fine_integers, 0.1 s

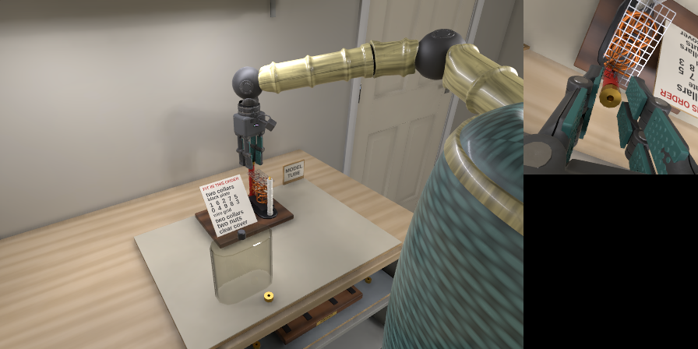R 794 112 178, 0 0 -100, -38 93 0, 28. Base. Camera -105 398 648, 82 -29 -49, -34 -94 -2
79448,11235,17757,-6011,30815,16,2799,0,0,0

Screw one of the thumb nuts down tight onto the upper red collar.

79463,11232,17731,-5337,30940,19,1,-6,0,-2
